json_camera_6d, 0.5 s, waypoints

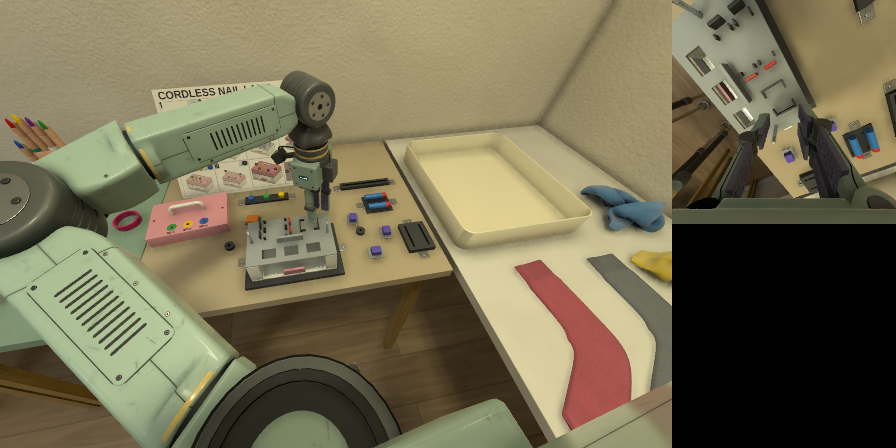R -45 -34 595, 0 67 74, 34 -70 63, 36. Base. Camera 547, 0 -66 -75
{"arm": {"position": [-0.045, -0.034, 0.595], "rotation": [-0.941, -0.249, 0.229, 0.338, -0.698, 0.631], "gripper": 0.036}, "base": [0.000, 0.000, 0.000]}

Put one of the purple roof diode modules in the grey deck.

{"arm": {"position": [0.021, -0.066, 0.639], "rotation": [-0.452, -0.669, 0.590, 0.892, -0.338, 0.301], "gripper": 0.036}, "base": [0.000, 0.000, 0.000]}
